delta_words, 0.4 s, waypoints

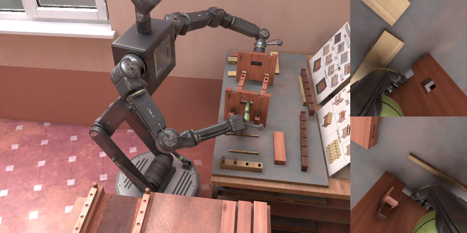R 290 1103 1296, 35 -4 94, 2 100 4, 91, tips 15 -6 124, 20 100 125, 4 99 125, -13 99 121, -28 95 107. L 394 1092 1624, -32 2 -95, -1 -100 -2, 91, tips 15 3 124, 21 -103 125, 4 -102 125, -13 -102 122, -28 -97 106. Base. Camera 1972, -3 65 76, 100 4 0

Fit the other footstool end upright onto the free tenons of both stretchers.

R near 1 tipaway 1 close 15t500546499i500474502m500484500r500491501l500501500 L right 1 down 3 near 6 tipnear 2 close 15t502457497i499529503m500516500r501508501l500499500 B500500500
